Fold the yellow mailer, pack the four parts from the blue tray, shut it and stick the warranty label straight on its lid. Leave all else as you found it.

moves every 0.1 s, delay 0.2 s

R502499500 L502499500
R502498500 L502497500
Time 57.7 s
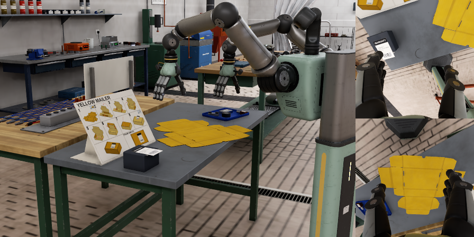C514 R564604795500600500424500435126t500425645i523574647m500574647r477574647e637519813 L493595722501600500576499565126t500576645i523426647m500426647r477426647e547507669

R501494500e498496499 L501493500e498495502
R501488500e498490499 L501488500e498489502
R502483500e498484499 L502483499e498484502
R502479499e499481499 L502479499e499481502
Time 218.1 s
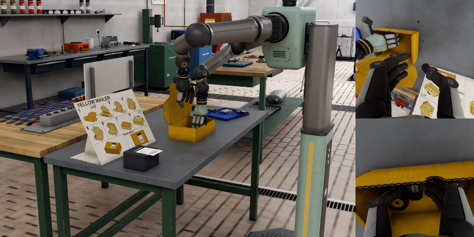C514 R531657816500600500452500412043t500469645i523529647m500530647r477530647e582549854 L509612766504591541450537422030t500525645i523478646m500477647r477477647e520526665

R505453506e501472515
R509460514
R518473528500502500500
R525486539500503500500
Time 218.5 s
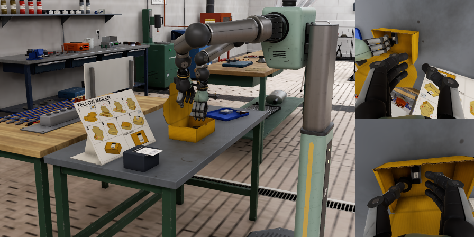C514 R532640817500600500452500412044t500468645i523530647m500530647r477530647e583540859 L509612766504591541450537422030t500525645i523478646m500477647r477477647e520526665

R525495539500503499500
R521499533
R518500527500501500500
R517500526500502500500
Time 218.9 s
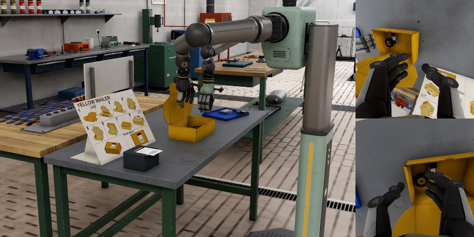C514 R541634832500600500449500414044t500468645i523530647m500530647r477530647e593535872 L509611766504591541450537422030t500525645i523478646m500477647r477477647e520526665

R518500527500502500500e519494516
R519500528500502500500e519494515
R518499527
R518500527500501500500
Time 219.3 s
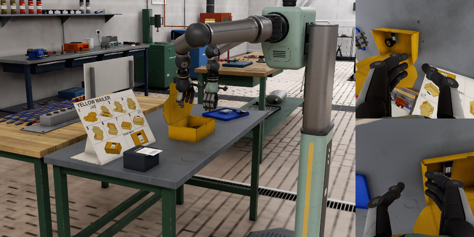C514 R549635846500600500447500415044t500468645i523530647m500530647r477530647e605532883 L509612766504591541450537422030t500525645i523478646m500477647r477477647e520526665

R518500527500502500500
R518500528
R518500527500501500500
R518499527500502500500
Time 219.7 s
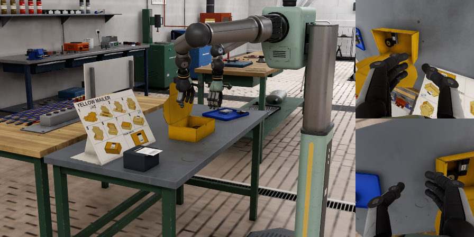C514 R557635858500600499445499417044t500468645i523530647m500530647r477530647e615532889 L509612766504591541450537422030t500525645i523478646m500477647r477477647e520526665

R518499526
R518500527500502500500
R517500527
R517500527501501500500e518495506
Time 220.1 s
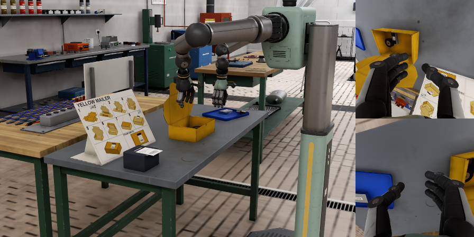C514 R563635868500600499443499418044t500468645i523530647m500530647r477530647e623531892 L509611766504591541450537422030t500525645i523478646m500477647r477477647e520526665

R518500526501502500500e516494505
R518500526
R518499527500502500500
R518500527
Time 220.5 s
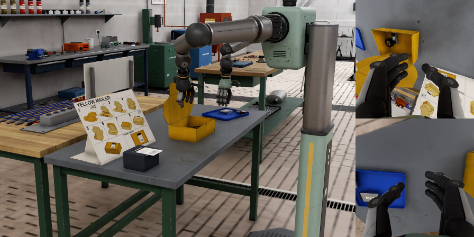C514 R570635880500600500441500419044t500468645i523530647m500530647r477530647e633529895 L509611766503591541450537422030t500525645i523478646m500477647r477477647e520526665

R517500527500501500500
R518500527500502500500
R518499526
R518499526500502500500
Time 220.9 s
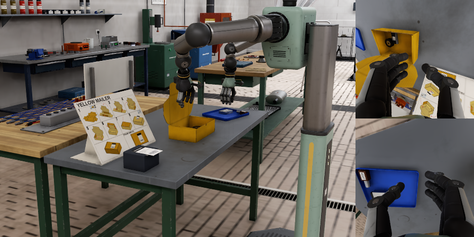C514 R579636893500600499439499421044t500468645i523530647m500530647r477530647e644528897 L509611766503591541450537421030t500525645i523478646m500477647r477477647e520526665

R517500526
R517500526501501500500
R518500527501502500500
R517499526e506496501
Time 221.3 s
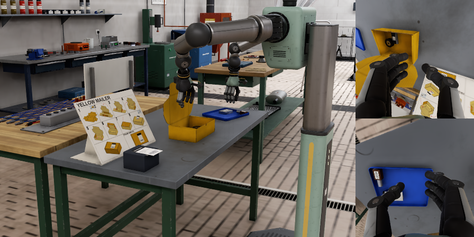C514 R586636905500600499437499422044t500468645i523530647m500530647r477530647e651528898 L509611766503591541450537421030t500525645i523478646m500477647r477477647e520526665

R517499526500502500500
R517499526
R518500526500502499500
R518501527
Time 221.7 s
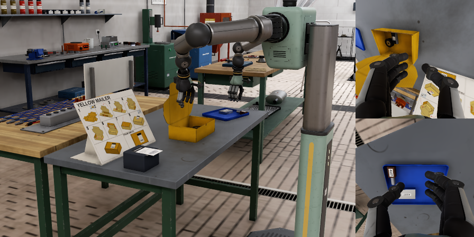C514 R592636915500600499435499424044t500468645i523530647m500530647r477530647e654527898 L509611766503591540450537421030t500525645i523478646m500477647r477477647e520526665

R520506530501502500500
R522513532501503500500
R515525521500504500500
R506533509500504500500
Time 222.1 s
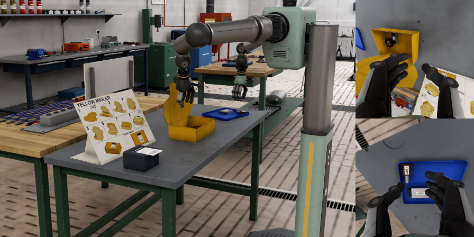C514 R602639930500600499432500426044t500468645i523530647m500530647r477530647e656528898 L509611766503591541450537421030t500525645i523478646m500477647r477477647e520526665

R502523501
R501507499
hold
hold
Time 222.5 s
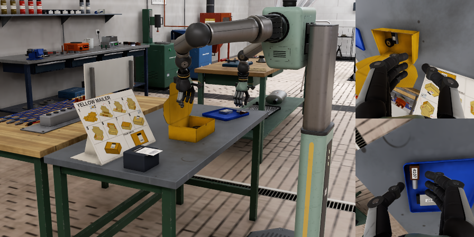C514 R603649933501600499430500429044t500468645i523530647m500530647r477530647e652533897 L509612766503591540450537421030t500525645i523478646m500477647r477477647e520526665

hold
R498513495500504500500t500502500i500498500m500498500r500498500
R497526492500506500500t500504500
R497525493t500501500i500499500r500499500
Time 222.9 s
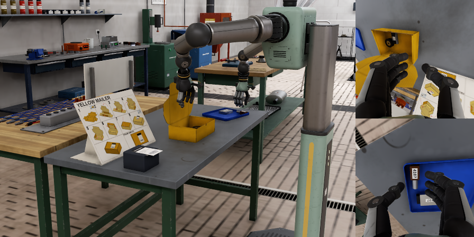C514 R604649933500600500429500429044t500468645i523530647m500530647r477530647e653533897 L509611766503591541450537421030t500525645i523478646m500477647r477477647e520526665

R497516496501501501500r500499500
R495509494
R494506492e489502499
R496505494500500500500e489502499
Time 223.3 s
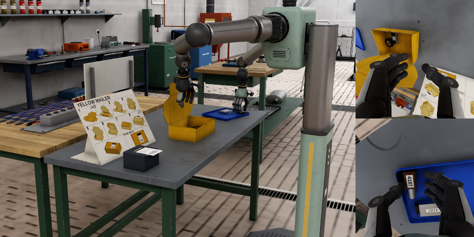C514 R601659930500600500426500433041t500470645i523529647m500529647r477529647e648539896 L509611766503591540450537421030t500525645i523478646m500477647r477477647e520526665

R499504499
hold
hold
Rt500502500i500498500m500498500r500498500
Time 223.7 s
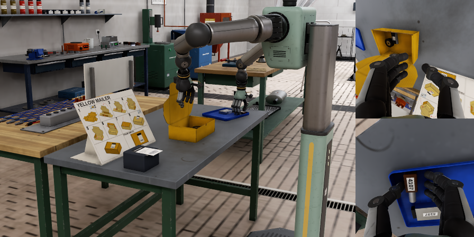C514 R600662929500600500426500433041t500470645i523529647m500529647r477528647e646540896 L509612766503591541450537421030t500525645i523478646m500477647r477477647e520526665

R501499499t500505500i500495500m500495500r500495500
Rt500509500i500491500m500491500r500492500
Rt500511500i500489500m500489500r500490500
Rt500502500i500499500m500499500r500499500
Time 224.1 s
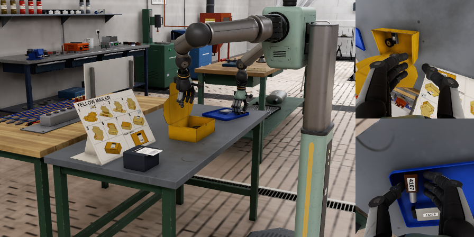C514 R600662929500600500426500433036t500472645i523526647m500526647r477526647e646540896 L509611766503591540450537421030t500525645i523478646m500477647r477477647e520526665

R501499499t500506498i500497499m500497499r500497499
Rt500510496i500496498m500495498r500496498
Rt500513495i500493498m500493498r500494498
Rt500510496
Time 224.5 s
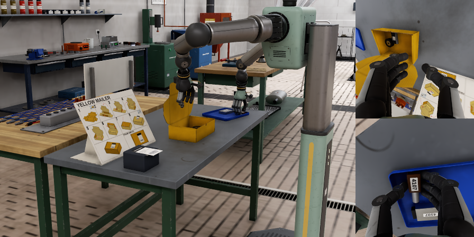C514 R600662929500600500426500433024t500479644i523520646m500521646r477519646e646540896 L509611766503591540450537421030t500525645i523478646m500477647r477477647e520526665

Rt500510497i500493498m500492498r500496499
hold
hold
R501500499
